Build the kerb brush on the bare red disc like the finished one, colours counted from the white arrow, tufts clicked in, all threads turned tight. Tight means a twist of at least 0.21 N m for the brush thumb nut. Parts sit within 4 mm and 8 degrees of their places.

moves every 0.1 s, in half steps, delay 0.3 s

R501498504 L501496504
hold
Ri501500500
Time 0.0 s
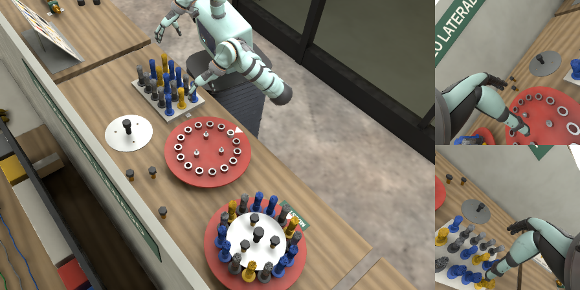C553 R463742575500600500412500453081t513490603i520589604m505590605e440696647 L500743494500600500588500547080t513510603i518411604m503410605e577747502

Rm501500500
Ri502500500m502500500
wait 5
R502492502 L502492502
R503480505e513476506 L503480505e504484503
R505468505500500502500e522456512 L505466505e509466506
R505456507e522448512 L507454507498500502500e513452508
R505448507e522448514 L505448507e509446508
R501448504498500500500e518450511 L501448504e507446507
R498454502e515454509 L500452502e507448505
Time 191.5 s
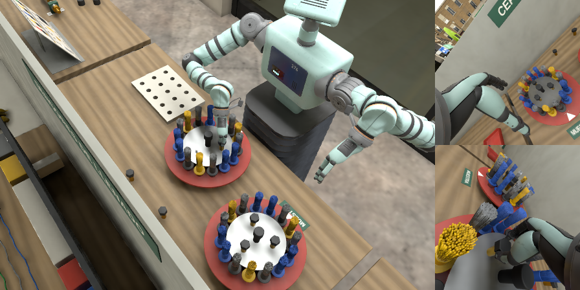C553 R522787472500600500498500400014t513521604i513557605m506538553e488762559 L591707389500600500578500563080t513510603i518411604m503410605e671702418

R524496504t500499500i499502500
R508496524t501499500i499502500
R481498537i500501500
R457498513
R449498479i500490499e497494493
R485500461i500490499
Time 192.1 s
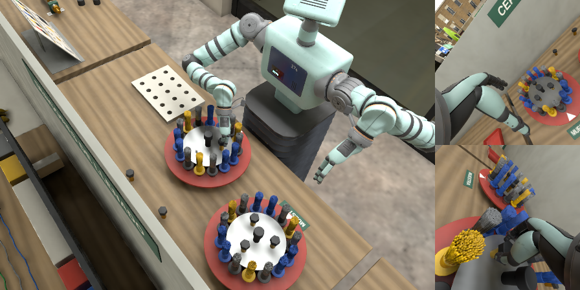C553 R524787473500600500498500400019t512519604i513563606m506538553e488762559 L591707389500600500578500563080t513510603i518411604m503410605e671702418

R534498459500500500500i500497500m500499502
R558496492i500501500m500500505
R560496527t506505500m500500505
R520496546t511510500m500500503
R472498546m500499502
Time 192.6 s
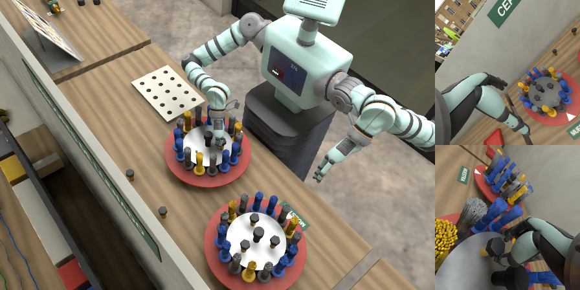C553 R521787468500600500498500400025t504511604i513558605m506537554e489762555 L590707390500600500578500563080t513510603i518411604m503410605e670702418

R445498513t501502500m500499503
R437500477t499500500
R479500460i499491499
R532498459t499499500
R558496492i500499500m500500501
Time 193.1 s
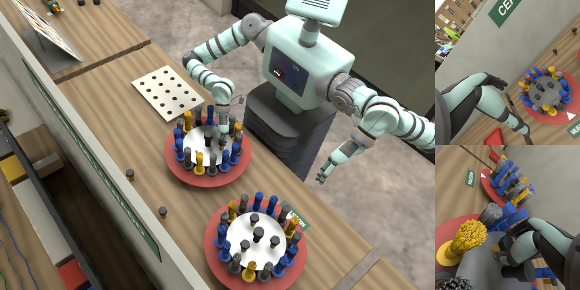C553 R521787474500600500499500400021t514519604i514568606m506536559e487761562 L593707389499600500578501563080t513510603i518411604m503410605e671702418

R562496529i500501500e512520500
R524496547t511510500
R472496546
R443498512t501502500
R437500477m500500501
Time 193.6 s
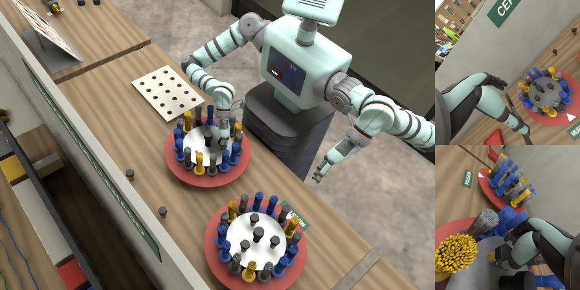C553 R525787471500600500498500400022t509514604i513560605m506536561e489762556 L590707389500600500578500563080t513510603i518411604m503410605e670702418

R479500460i499491500
R532498459t499499500
R560496492i500499500
R562496529t505505500
R522496547t511510501i500501500
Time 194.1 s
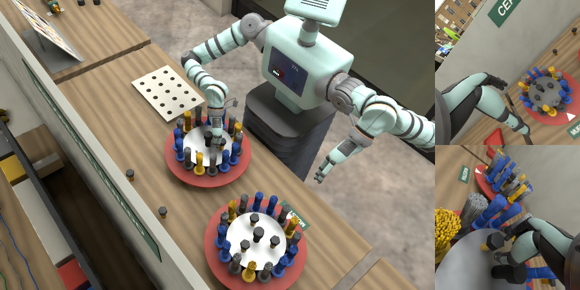C553 R518787469500600500498500400019t512517604i513561605m506536562e488761556 L590707390500600500578500563080t513510603i518411604m503410605e670702418

R472498544
R443498512t501502500
R439500477t499499500e496492497
R479500460i499491499
R532498459
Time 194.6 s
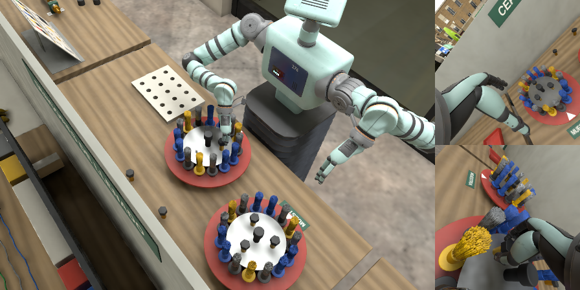C553 R524787475500600500499500400020t514519605i514566606m506536562e487761561 L592707389499600500578501563080t513510603i518411604m503410605e671702418

R560498492i500499500
R562496529t506505500
R522496547t511510500
R472496546
R443498512t501502500
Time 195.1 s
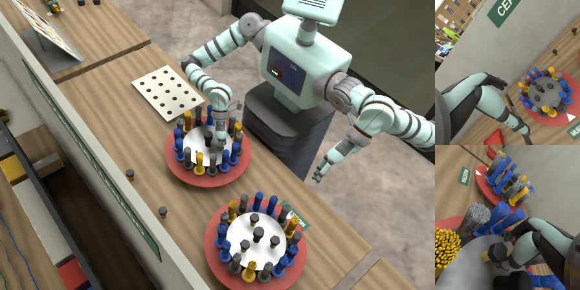C553 R522787469500600500498500400026t503510604i513560605m506536562e488761555 L590707390500600500578500563080t513510603i518411604m503410605e670702418

R437500477t499499500
R479500460t499499500i499491499
R532500459
R558496492i500499500e518518465
R562496529i500501500
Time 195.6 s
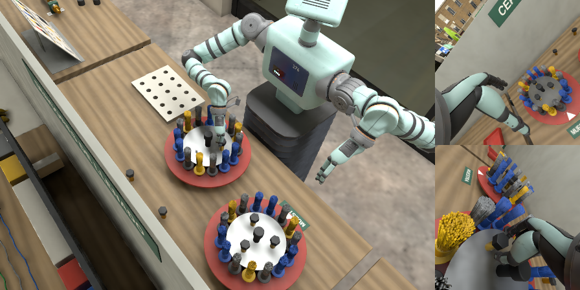C553 R517787471500600500498500400018t513519604i513562606m506536562e487760559 L591707389500600500578500563080t513510603i518411604m503410605e670702418

R524496547t511510500
R472496544t505506500
R443498512t501501500
R437500477
R479500460i499491499
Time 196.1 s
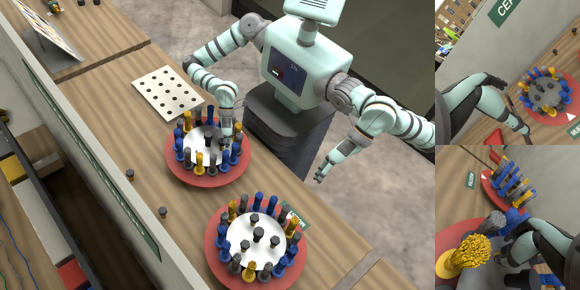C553 R525787474500600500498500400018t513518604i513562605m506536562e488762561 L592707389499600500578501563080t513510603i518411604m503410605e671702418

R532498459
R560496492i500499500
R562496529
R524496547t511510500
R472498546t505506500
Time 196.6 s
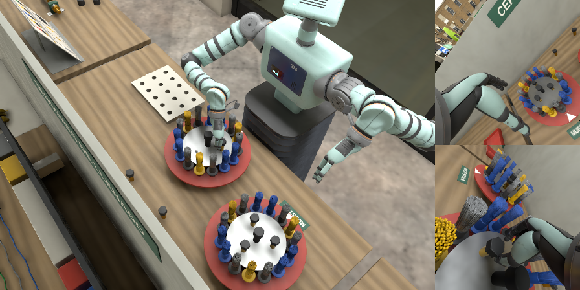C553 R519787468500600500498500400023t508513604i513560605m506536562e488760556 L590707390500600500578500563080t513510603i518411604m503410605e670702418

R443498512t501502500
R437500477t499500500
R479500460t499499500i499491499e507502461
R530498459t499499500
R548496490i500499500
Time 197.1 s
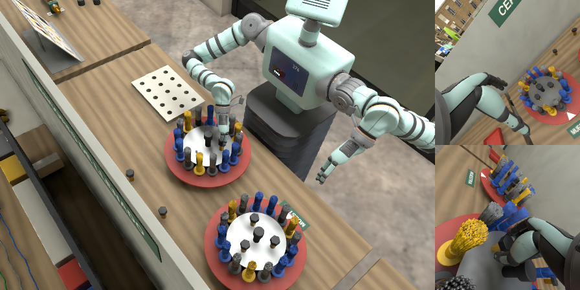C553 R519787474500600500499500400019t514519604i513565606m506536562e486759562 L592707389499600500578501563080t513510603i518411604m503410605e671702418

R548496525t505505500
R534496526t510509500i500501500
Rt508508500
R501498504t502502500
Rt499499500
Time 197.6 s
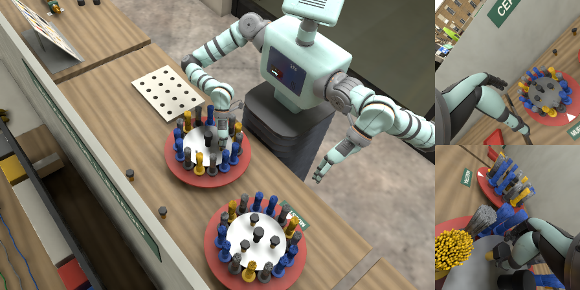C553 R524788471500600500498500400022t508513604i513560605m506536562e488761556 L590707389500600500578500563080t513510603i518411604m503410605e670702418

R495498507
R486496524
R473496536
R457498511i500498500
R451500479i500490499
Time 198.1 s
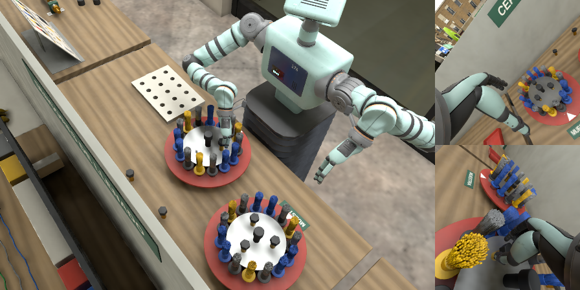C553 R525788472500600500498500400017t513518604i513561605m506536562e488762557 L591707389500600500578500563080t513510603i518411604m503410605e671702418

R487498461i500490499
R534498459i500497500
R559496490i500501500
R560496527t506506500
R520496546t511511500e500512536
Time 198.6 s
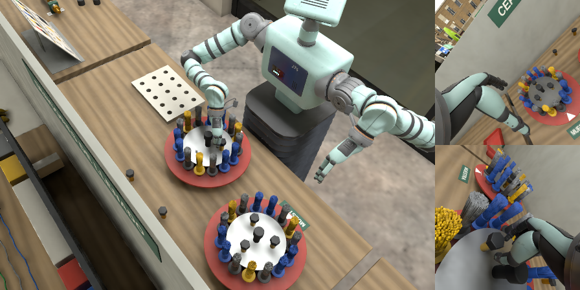C553 R518788470500600500498500400018t513518604i513560605m506536562e487760559 L591707390500600500578500563080t513510603i518411604m503410605e671702418

R472498546t505506500
R445498515t501502500
R439500477t499499500i499495500
R479500460i499490500
R532498459t499499500i499496500
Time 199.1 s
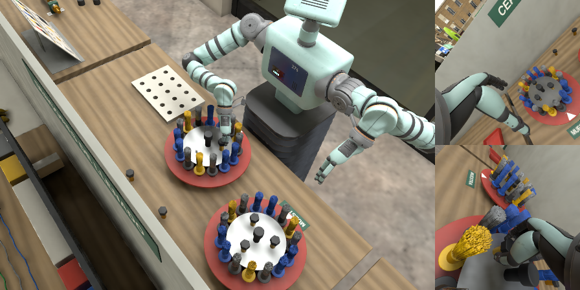C553 R523787475500600500499500400021t514519604i514569606m506536562e487761562 L592707389499600500578501563080t513510603i518411604m503410605e671702418

R560496492i499499500
R562496527t505506500i500501500
R523496545t510510501
R472496546t505506500
R443498514t501501500
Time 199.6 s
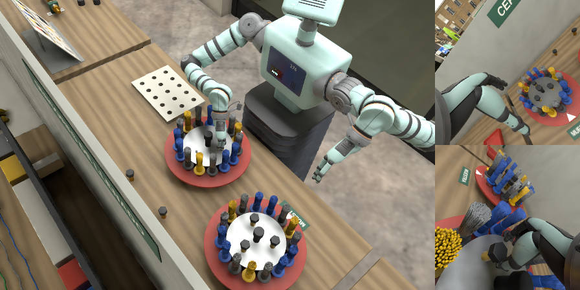C553 R522788469500600500498500400025t504510604i512560605m506536562e488761555 L590707390500600500578500563080t513510603i518411604m503410605e670702418

R437500477
R479500458t499499500i499490499
R532498459i499496499e518512442
R560496492i500499500e518518465
R564496530i500501500
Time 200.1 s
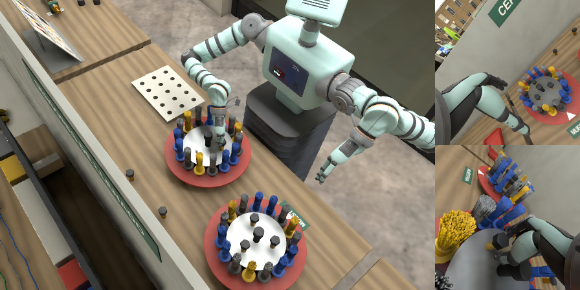C553 R517788472500600500498500400018t513519605i513562606m506536562e486759559 L591707389500600500578500563080t513510603i518411604m503410605e670702418

R524496547t511510500
R472496544
R443498512t501501500
R437500477
R479500460i499491499
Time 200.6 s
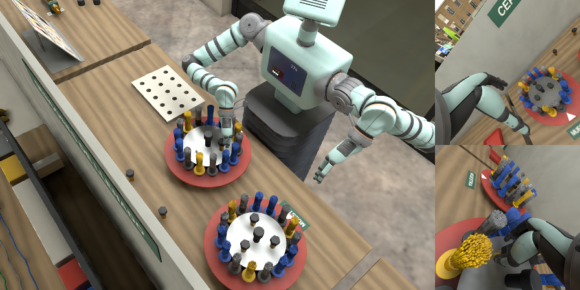C553 R525788475500600500498500400018t513518604i513561605m506536562e487761561 L592707389499600500578501563080t513510603i518411604m503410605e671702418

R532498459
R560496492i500499500
R562496529
R522496547t511510500i500501500
R472496544
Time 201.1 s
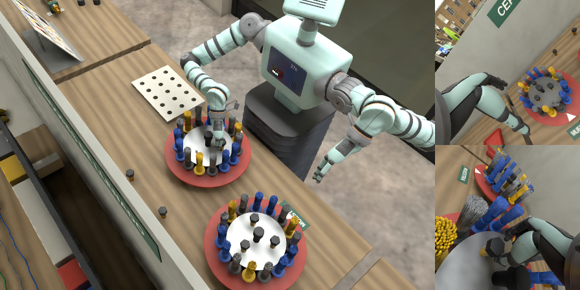C553 R520788468500600500498500400024t504511604i513560605m506536562e488760555 L590707390500600500578500563080t513510603i518411604m503410605e670702418

R443498512t501502500e490492535
R437500477t499500500i499495500
R481500460t499499500i499491499
R534498459t499499500i500496500
R560496492i500499500
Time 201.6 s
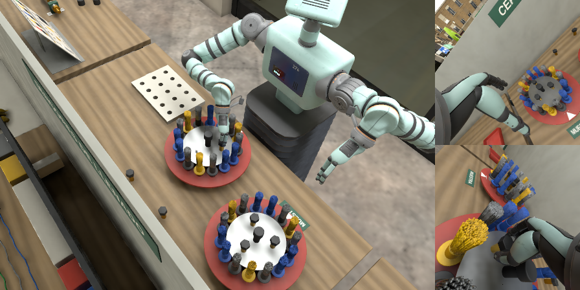C553 R521788474500600500499500400020t514519604i514568606m506536562e486760562 L593707389499600500578501563080t513510603i518411604m503410605e671702418

R562496529i500501500
R522496547t512510500
R472498546t506506500
R443498512t501502500
R437500477t499500500
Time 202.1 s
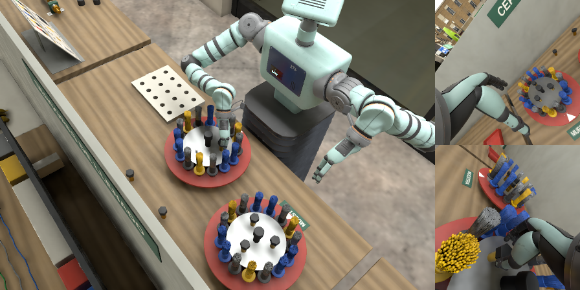C553 R526788472500600500498500400020t511515605i513560605m506536562e488761558 L591707389500600500578500563080t513510603i518411604m503410605e671702418

R481500460i499490499
R532498459t499499500i500496500
R560496492i500499500
R562496527i500501500e514520500
R522496547t511510500
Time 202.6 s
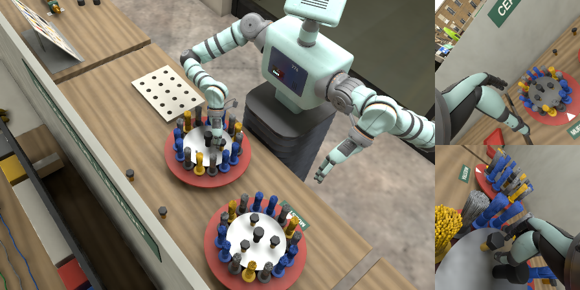C553 R517788470500600500498500400017t513519604i513561605m506536562e486759559 L591707390500600500578500563080t513510603i518411604m503410605e670702418

R472496546
R445500513t501502500
R437500477
R475500459t499499500i497491499
R526500458i499496500
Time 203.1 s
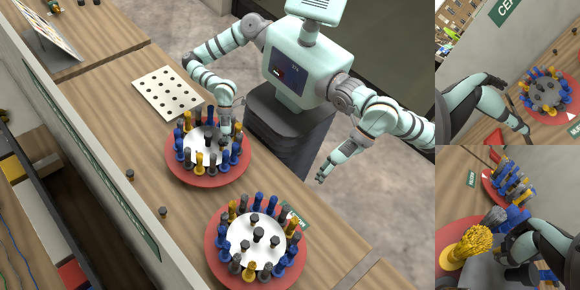C553 R524788475500600500499500400019t514519604i514565606m506536562e487761562 L592707389499600500578501563080t513510603i518411604m503410605e671702418

R546498492i500499500
R546496524t504503500i500504500
R520496526t509505500
R490496512t508504500
R483498503t502501500
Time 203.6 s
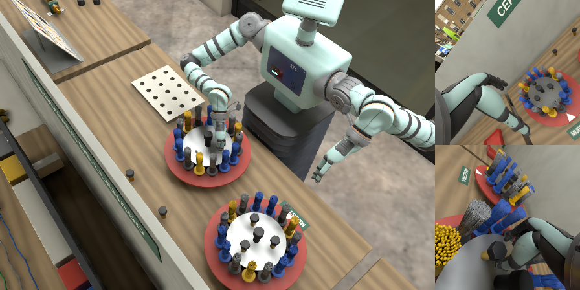C553 R521788469500600500498500400025t506511604i513560605m506536562e487760556 L590707390500600500578500563080t513510603i518411604m503410605e670702418

Rt499500500
R495498503t498499500
hold
R502496502500496500500
R504498503500474500500
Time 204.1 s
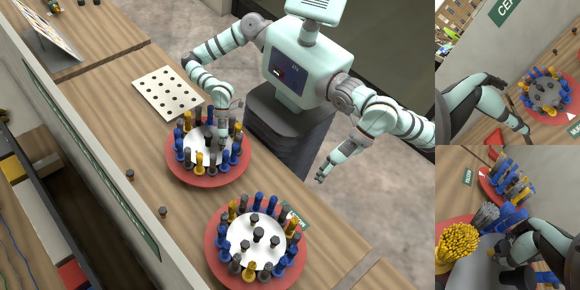C553 R522788472500600500498500400023t514515604i512564605m506536562e487760559 L591707389500600500578500563080t513510603i518411604m503410605e671702418

R501498504500452500500
R499496504500442500500e491486505
R498496502500442500500
R500498502498440500500
R502498502498440500500
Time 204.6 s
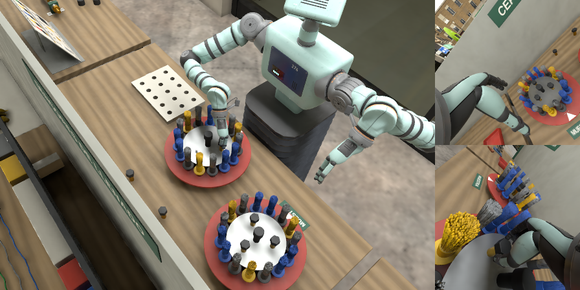C553 R522788472500600500517500401023t513515604i512564605m506536562e485758560 L592707389500600500578500563080t513510603i518411604m503410605e671702418

R502496502500440500500
R500496502500440500500
R499498504500440500500e504494466
R501498504500440500500
R502498502500442500500
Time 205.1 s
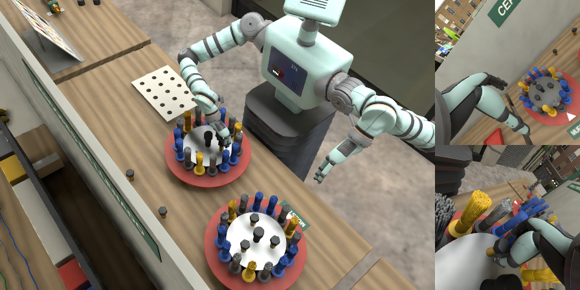C553 R522788472500600500571500430023t513515604i512564605m506536562e484753555 L591707389500600500578500563080t513510603i518411604m503410605e671702418

R500498502500446500500
R500496502500466500500
hold
hold
R501498504500500500500
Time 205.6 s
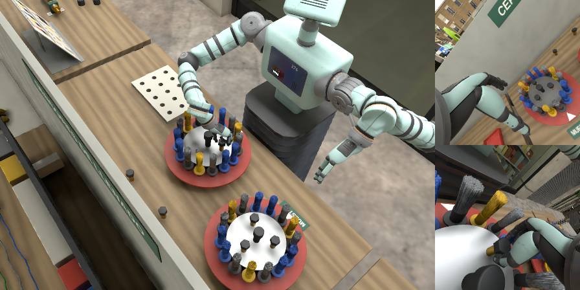C553 R522788472500600500597499476023t513515604i512564605m506536562e485751545 L591707389500600500578500563080t513510603i518411604m503410605e671702418

Rt500502500i500498500
Rt500508500i500492500
R499496504t500512500i500489500
Rt500503500i501496500
Rt501512497i502490497m500500498
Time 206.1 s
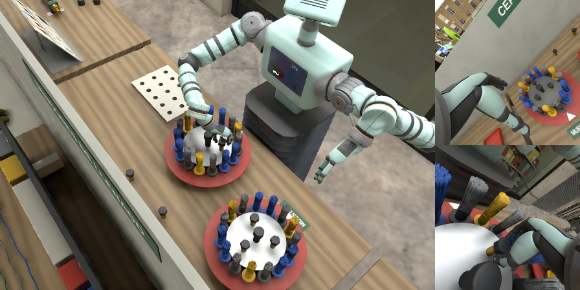C553 R522788472500600500598500478022t513515604i512563605m506536562e485750545 L591707389500600500578500563080t513510603i518411604m503410605e671702418

Rt503524491i504477491m500500497
Rt504532486i505470486
Ri504471487m500500497
Rt504532486i505469485m500500497
hold
R504496503500502502500m500500497
R502498502500516502500
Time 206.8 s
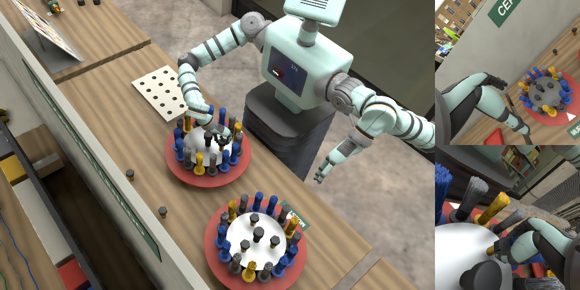C553 R521788472500600500598500478012t513522604i513557605m506536558e485750545 L591707389500600500578500563080t513510603i518411604m503410605e671702418

R502498502500532500500
R502496502500540500500i505470486m500500498
R500496502498538500500
R500498502498528500500t510533486m500501498
R500496500500520500500
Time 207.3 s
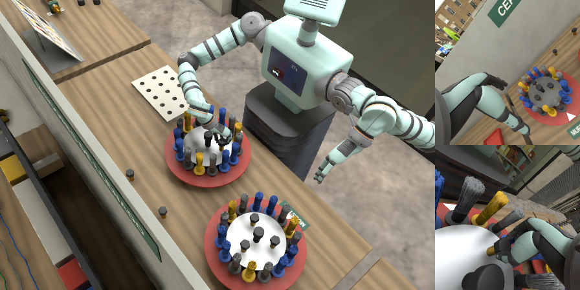C553 R522788472500600500594500466012t510521604i513556605m506536555e484751548 L591707389500600500578500563080t513510603i518411604m503410605e671702418

R500496500500516500500t513533486m500501499
R500496502500514500500
R498496502500514500500t515533485
R498496500500516500500
R498496500500526500500t517533485e501510514
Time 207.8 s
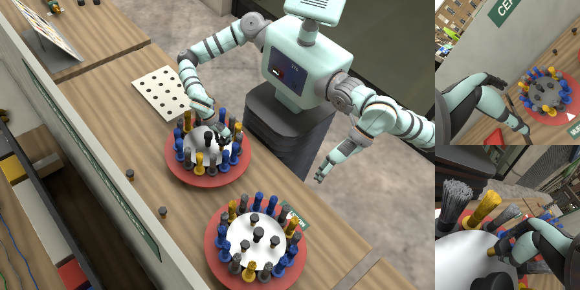C553 R522788472500600500583500445012t506522604i515556605m506537553e484752553 L591707389500600500578500563080t513510603i518411604m503410605e671702418

R498496502498534502500
R498496502498530502500t519534485
R498496502500520500500
R498496502500516500500t520534484i502471486
R500498502500496500500
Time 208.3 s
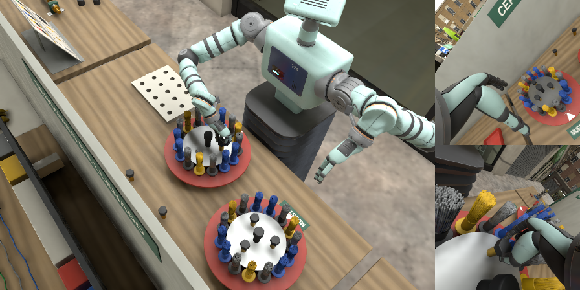C553 R522788472500600500571500430012t504522603i516555605m506538553e484754556 L591707389500600500578500563080t513510603i518411604m503410605e671702418

Rt522534484
hold
hold
Rt522535483
Rt513519495i500484494
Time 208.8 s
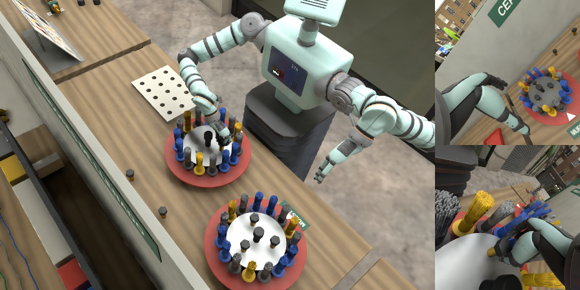C553 R522788472501600500568499427012t505522604i516555605m506538553e484754557 L591707389500600500578500563080t513510603i518411604m503410605e671702418

Rt499500500i500499500
Rt500499500i500501500
Rt501499500i500502500
Rt502498500i500502500
Rt502498500i500502500
Rt505493500i499507500m500499504
Rt506495500i499508500m500499506
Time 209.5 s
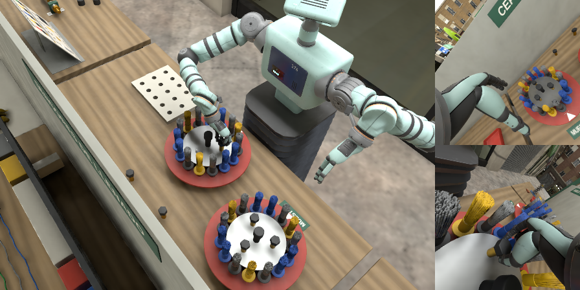C553 R522788472501600500568500426016t504519604i516558605m506538553e484754557 L591707389500600500578500563080t513510603i518411604m503410605e671702418

Rt505497501i497506500m500499506
Rt504500501i498501500m500500505
Ri498498500m500500504
Rt502501500
Rt501501500
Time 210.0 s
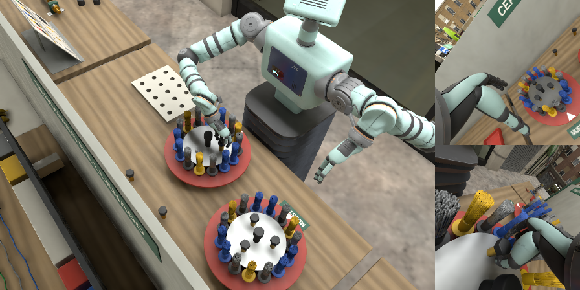C553 R522788472500600500567500426025t510514604i515566605m506536558e484754557 L591707389500600500578500563080t513510603i518411604m503410605e671702418

hold
R499484504500502500500t500498500i500502500
R498462502500508500500t500498500
R484440497498518500500
R465424494500528502500
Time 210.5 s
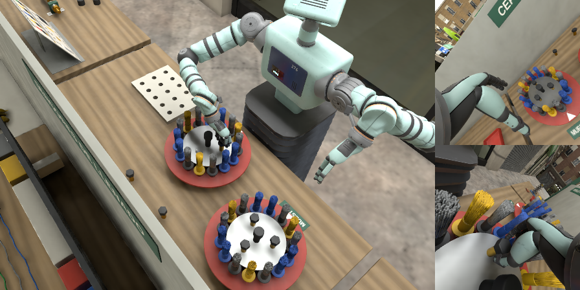C553 R522788472501600500567500426023t512515605i513564605m506536562e484754557 L591707389500600500578500563080t513510603i518411604m503410605e671702418

R443426488500532500500
R426438483500532500500
R416448481500532500500
R412452480500534500500e492470501
R412452480500534502500
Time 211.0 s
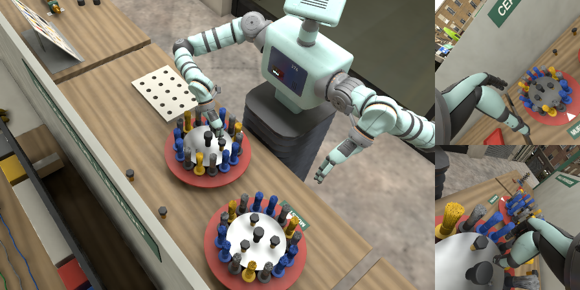C553 R512771469500600500549500413025t512513604i513566605m506536562e479743557 L591707389500600500578500563080t513510603i518411604m503410605e671702418

R412450480500534502500
R414452481500534502500
R414454481498532502500
R412452480498532502500
R412452480500534502500
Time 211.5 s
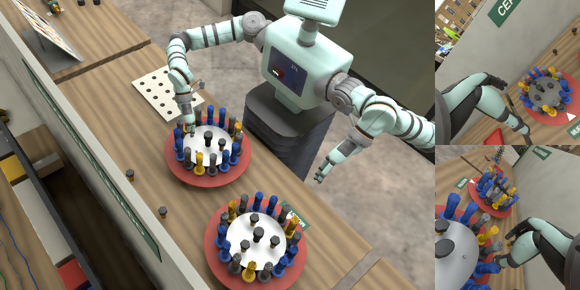C553 R488758463500600500520500402025t512513604i513566605m506536562e477733557 L591707389500600500578500563080t513510603i518411604m503410605e671702418

R412454478500534502500
R412454478500534502500
R412452480500534502500
R414452481500534502500
R416454479500532502500
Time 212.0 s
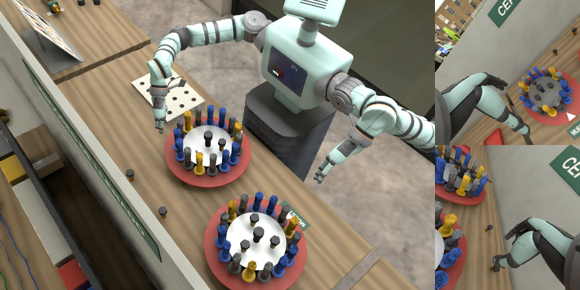C553 R464746457500600500488500401025t512513604i513566605m506536562e477723550 L591707389500600500578500563080t513510603i518411604m503410605e671702418

R418456479499532504500
R432464484499526504500
R453474490500518502500
R474484495500512502500
hold
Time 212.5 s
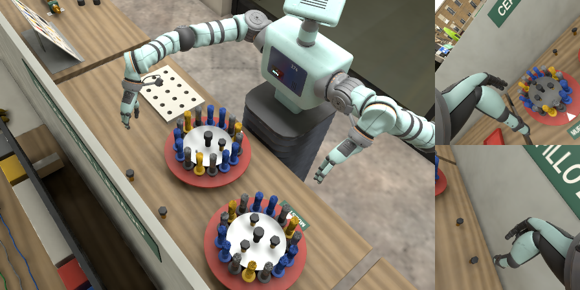C553 R439733450500600500457500410026t512513604i513566605m506536562e483709532 L591707389500600500578500563080t513510603i518411604m503410605e671702418

hold
R499498506
hold
hold
R504502503 L502500502
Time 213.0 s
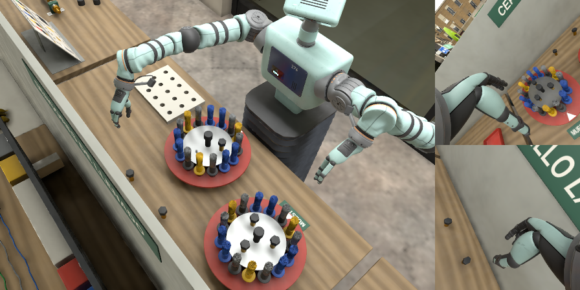C553 R435731449500600500452500412026t512513604i513566605m506536562e486707528 L591707389500600500578500563080t513510603i518411604m503410605e671702418

R504514503e499522494 L500512502e496516497
R501528504e495544493 L499526504e493534495
R499542504e491558496 L498538502e491548492
R498546502e490558498 L498540502e493548493
R500534502500500500500e490544498 L499532504e495538495
